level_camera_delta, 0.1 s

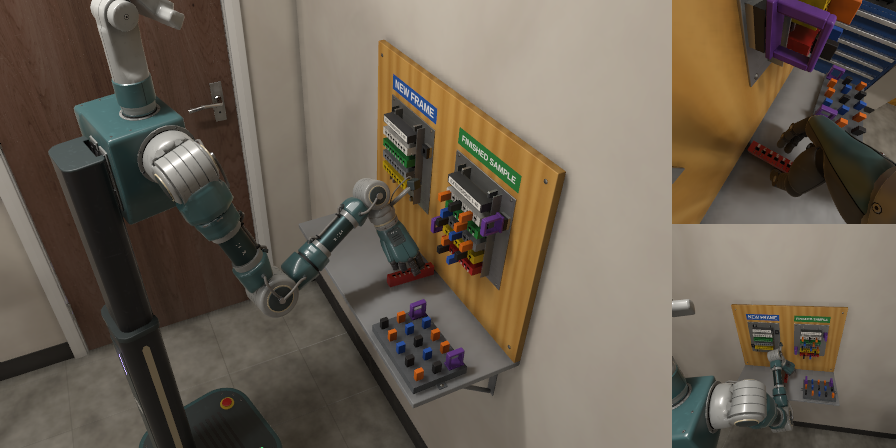R 157 1009 1131, 22 91 36, 42 25 -87, 33, tips 15 22 124, 23 71 126, 6 70 125, -10 41 66, -21 39 60. Base. Camera 1974, -2 62 79, 100 3 0

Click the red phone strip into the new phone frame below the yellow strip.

R500505498499499500501t500500500i500500500m500500500r500500500l499500500 B500500500
